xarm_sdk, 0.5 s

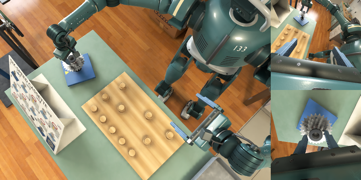R 463 -558 153, -1 -1 -100, 98 20 -1, 52. L 443 33 449, -26 -81 -53, -95 11 30, 110. Base. Camera 665 -16 1084, -27 -18 -95, -61 80 2
right.set_servo_cartesian([462.5, -557.6, 153.1, -179.5, 0.4, 101.6])
right.set_gripper_position(398)
left.set_servo_cartesian([442.8, 33.0, 448.7, 150.7, -52.7, -72.5])
left.set_gripper_position(850)
base.move(0.0, 0.0, 0.0)

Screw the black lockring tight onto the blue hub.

right.set_servo_cartesian([462.6, -557.5, 153.2, -179.5, 0.4, 99.5])
right.set_gripper_position(221)
left.set_servo_cartesian([442.9, 33.0, 448.9, 150.7, -52.7, -72.5])
